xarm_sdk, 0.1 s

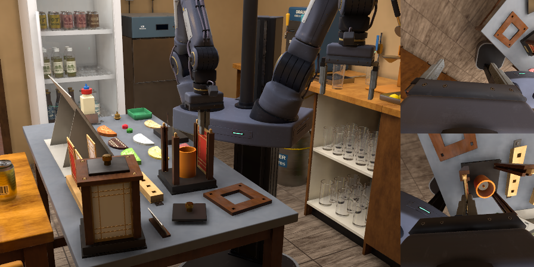R 321 6 168, 0 0 -100, 77 -64 0, 2. L 321 422 337, 0 0 -100, 0 -100 0, 110. Base. Camera 1488 630 584, -84 -46 -31, -48 88 1
right.set_servo_cartesian([321.4, 6.1, 168.4, 179.9, 0.1, 50.5])
right.set_gripper_position(18)
left.set_servo_cartesian([320.8, 422.1, 337.3, 180.0, 0.1, 0.0])
left.set_gripper_position(850)
base.move(0.0, 0.0, 0.0)

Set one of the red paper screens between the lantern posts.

right.set_servo_cartesian([320.6, 6.4, 165.6, 180.0, 0.0, 50.5])
right.set_gripper_position(0)
left.set_servo_cartesian([320.6, 421.9, 337.6, 180.0, 0.0, 0.0])
